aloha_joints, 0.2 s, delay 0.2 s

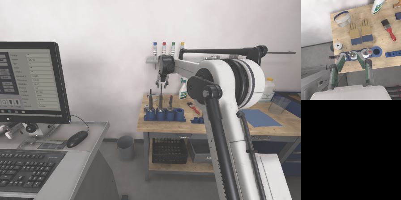R joints -10 43 96 -5 60 12, 955 150 324, 50 2 -87, -1 -100 -3, 40. Torso joints 380. Base. Camera 71 204 683, 88 3 -48, 4 -100 0
[-0.179, 0.745, 1.676, -0.080, 1.053, 0.218, 0.32, 0.380, 0.000, 0.000, 0.000]

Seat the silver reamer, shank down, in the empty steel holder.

[-0.195, 0.568, 1.683, -0.089, 1.055, 0.236, 0.32, 0.380, 0.000, 0.000, 0.000]
